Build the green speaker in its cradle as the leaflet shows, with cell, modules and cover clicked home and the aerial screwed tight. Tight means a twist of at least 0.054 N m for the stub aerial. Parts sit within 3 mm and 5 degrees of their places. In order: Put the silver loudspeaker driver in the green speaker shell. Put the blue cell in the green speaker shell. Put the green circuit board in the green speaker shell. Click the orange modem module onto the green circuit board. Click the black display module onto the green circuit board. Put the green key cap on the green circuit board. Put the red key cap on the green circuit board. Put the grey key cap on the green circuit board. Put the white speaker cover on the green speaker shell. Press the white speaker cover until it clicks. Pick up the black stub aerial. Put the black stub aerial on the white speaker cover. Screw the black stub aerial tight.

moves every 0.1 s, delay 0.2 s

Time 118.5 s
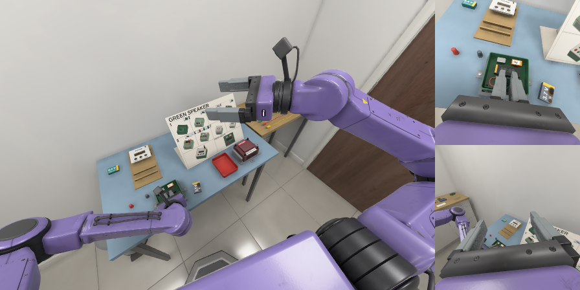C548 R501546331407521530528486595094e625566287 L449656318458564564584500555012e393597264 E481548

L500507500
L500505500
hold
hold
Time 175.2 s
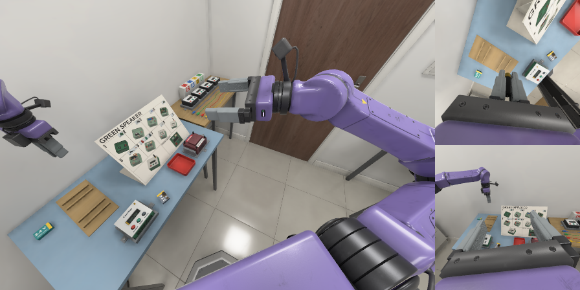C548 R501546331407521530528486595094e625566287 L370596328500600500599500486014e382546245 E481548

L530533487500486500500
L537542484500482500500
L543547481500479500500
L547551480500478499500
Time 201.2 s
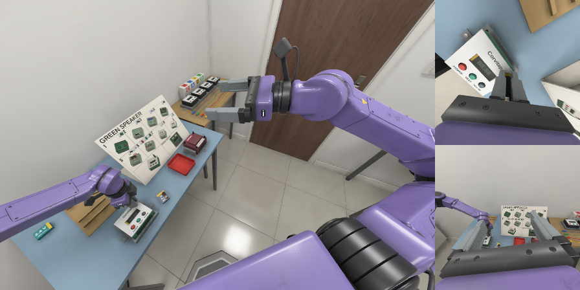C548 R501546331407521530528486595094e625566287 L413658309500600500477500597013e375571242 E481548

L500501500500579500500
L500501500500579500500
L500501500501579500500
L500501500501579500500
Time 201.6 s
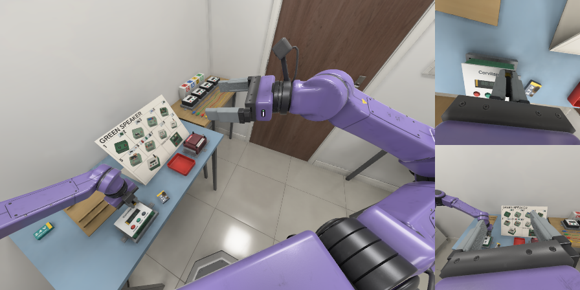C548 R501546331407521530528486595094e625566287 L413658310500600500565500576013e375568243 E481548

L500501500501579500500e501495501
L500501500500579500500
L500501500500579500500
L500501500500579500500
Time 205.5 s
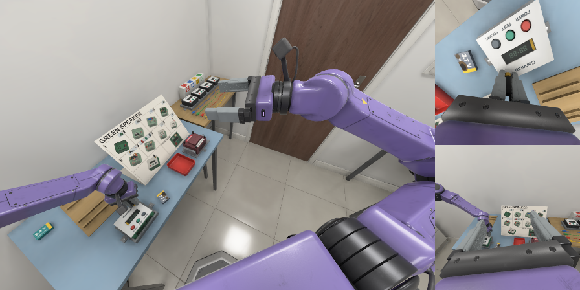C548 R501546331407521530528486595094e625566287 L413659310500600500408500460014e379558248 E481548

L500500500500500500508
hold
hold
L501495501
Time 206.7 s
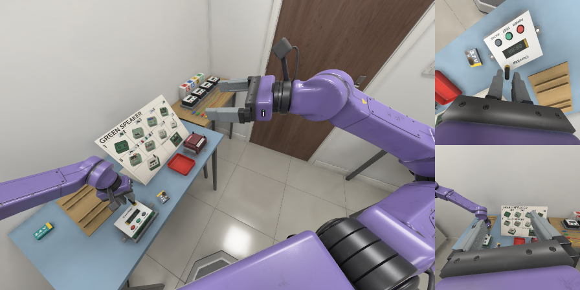C548 R501546331407521530528486595094e625566287 L413645309500600501408500461022e379552243 E481548

L513466458500500500540
L514476456499500500512
L513484459
L511491467499500500500
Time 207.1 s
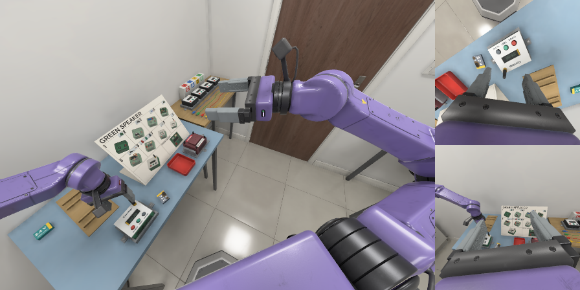C548 R501546331407521530528486595094e625566287 L416632299501600501408501461070e376549232 E481548

L508495476
L505497486
hold
hold
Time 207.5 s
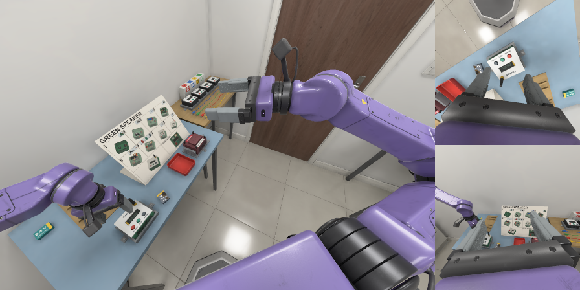C548 R501546331407521530528486595094e625566287 L419629289501600501408501461070e374550223 E481548

hold
hold
hold
hold
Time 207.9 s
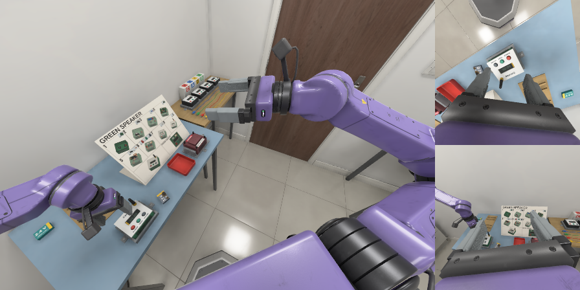C548 R501546331407521530528486595094e625566287 L420629288501600500408501461070e374551221 E481548

hold
hold
hold
hold
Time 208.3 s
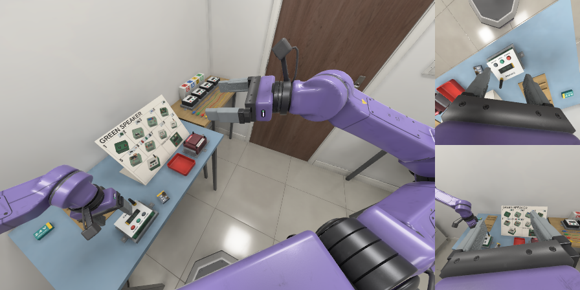C548 R501546331407521530528486595094e625566287 L420629288501600500408501461070e374551221 E481548

done
